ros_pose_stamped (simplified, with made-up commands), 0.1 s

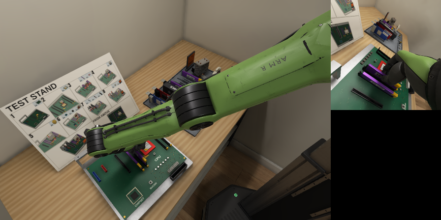R 411 -466 68, 0 5 -100, -96 -27 -1, 1, tips 15 38 124, 23 55 125, 8 54 125, -10 43 56. Base. Camera 482 -114 730, -32 -54 -78, -86 51 0
pose: {position: {x: 0.4110, y: -0.4660, z: 0.0685}, orientation: {x: -0.798, y: 0.602, z: 0.015, w: 0.021}}
gripper: {position: 0.0015}
thumb: {thumb_x: 0.0154, thumb_y: 0.0381, thumb_z: 0.1242}
index: {index_x: 0.0231, index_y: 0.0549, index_z: 0.1250}
middle: {middle_x: 0.0079, middle_y: 0.0543, middle_z: 0.1248}
ring: {ring_x: -0.0100, ring_y: 0.0432, ring_z: 0.0557}
base: {forward: 0.0000, left: 0.0000, turn_left: 0.000}

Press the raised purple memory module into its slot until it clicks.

pose: {position: {x: 0.4102, y: -0.4657, z: 0.0633}, orientation: {x: -0.798, y: 0.602, z: 0.016, w: 0.021}}
gripper: {position: 0.0000}
thumb: {thumb_x: 0.0166, thumb_y: 0.0592, thumb_z: 0.1155}
index: {index_x: 0.0216, index_y: 0.0447, index_z: 0.1203}
middle: {middle_x: 0.0059, middle_y: 0.0437, middle_z: 0.1191}
ring: {ring_x: -0.0100, ring_y: 0.0433, ring_z: 0.0557}
